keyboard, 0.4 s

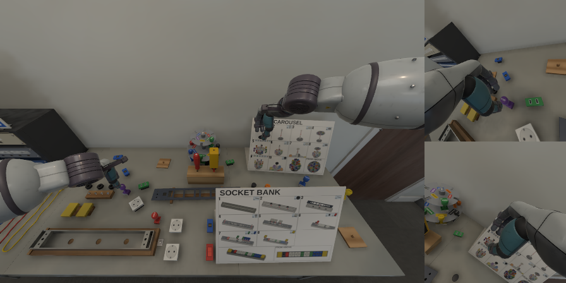R 222 391 495, 0 100 0, -7 0 100, 36, tips 21 30 153, 34 86 155, 9 86 155. L -438 560 354, 1 100 1, 69 0 -72, 32, tips 22 -31 153, 33 -84 155, 9 -84 154. Base. Head 0 42. Camera 1458, 0 67 74, 100 0 0

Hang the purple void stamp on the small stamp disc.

R> d71 r15 s21 q16 L> a2 f3 s2 q1 thumb -1 0 0 index 1 0 0 middle 0 -1 0
